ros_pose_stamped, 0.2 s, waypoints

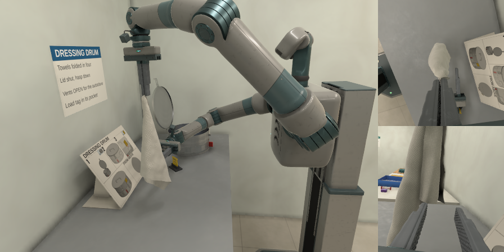R 660 31 210, 26 97 -3, 97 -26 0, 50. L 637 94 522, 0 0 -100, 98 -18 0, 2. Base. Camera 346 956 667, 14 -94 -31, -99 -14 -4
right_pose: {position: {x: 0.6596, y: 0.0315, z: 0.2098}, orientation: {x: -0.569, y: -0.437, z: -0.552, w: 0.425}}
right_gripper: {position: 0.0503}
left_pose: {position: {x: 0.6372, y: 0.0943, z: 0.5215}, orientation: {x: 0.768, y: 0.641, z: 0.000, w: 0.003}}
left_gripper: {position: 0.0016}
base: {forward: 0.0000, left: 0.0000, turn_left: 0.000}

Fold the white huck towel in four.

left_pose: {position: {x: 0.6373, y: 0.0944, z: 0.5216}, orientation: {x: 0.768, y: 0.641, z: 0.000, w: 0.003}}
left_gripper: {position: 0.0000}
base: {forward: 0.0001, left: 0.0000, turn_left: 0.000}
